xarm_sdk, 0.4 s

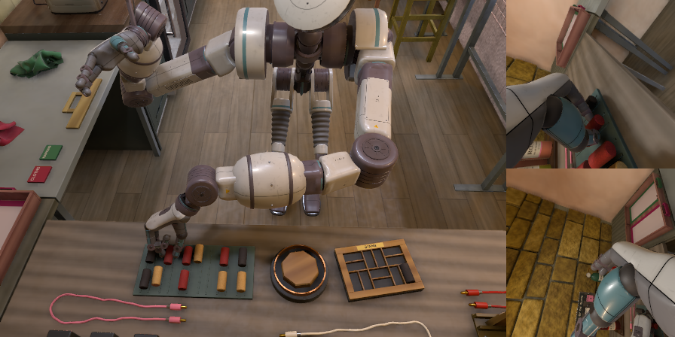R 526 -486 455, 92 37 15, 40 -86 -32, 119, tips 21 -14 152, 30 130 154, 6 130 155. L 784 -372 34, 47 2 -88, -5 100 -1, 7, tips 21 -38 153, 24 -77 155, 9 -54 91. Base. Camera 1211 -49 981, -61 -9 -78, -10 99 -4
right.set_servo_cartesian([526.3, -485.5, 454.7, -64.2, -69.4, -92.2])
right.set_gripper_position(850)
right.move_thumb(21.3, -13.5, 151.9)
right.move_index(30.0, 129.6, 153.6)
right.move_middle(5.7, 130.2, 154.5)
left.set_servo_cartesian([783.6, -371.9, 33.8, -179.5, 28.0, -176.7])
left.set_gripper_position(52)
left.move_thumb(21.4, -38.0, 153.2)
left.move_index(23.6, -76.8, 155.1)
left.move_middle(8.9, -54.4, 90.8)
base.move(0.0, 0.0, 0.0)

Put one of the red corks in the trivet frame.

right.set_servo_cartesian([526.2, -485.4, 454.7, -64.2, -69.4, -92.1])
left.set_servo_cartesian([783.3, -370.2, 45.6, -179.5, 28.0, -176.7])
left.set_gripper_position(0)
left.move_thumb(22.3, -48.2, 150.5)
left.move_index(25.3, -68.5, 152.4)
left.move_middle(8.9, -54.5, 84.5)
base.move(0.1, 0.3, 0.0)
